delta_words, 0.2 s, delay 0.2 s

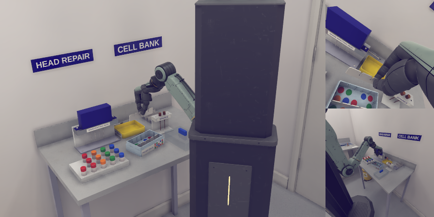R -119 637 1448, -12 99 4, -59 -10 80, 0, tips 19 48 148, 22 63 150, 8 54 76, -14 52 67. Base. Camera 821, -1 40 92, 100 4 0

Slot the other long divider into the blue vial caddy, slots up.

R left 1 down 60 near 2 tipnear 1t501511496i502488496m500500500r500500500 B500500500
